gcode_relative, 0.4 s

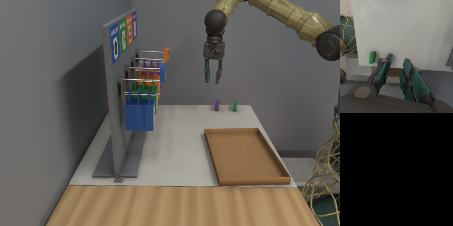R 558 -455 155, 0 -1 -100, 67 -75 1, 29. Camera 1418 489 522, -52 -76 -38, -83 56 -1

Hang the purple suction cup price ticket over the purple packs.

G91 G1 X-33.5 Y-3.3 Z-56.5 A0.4 B0.1 C-1.7 S28.6
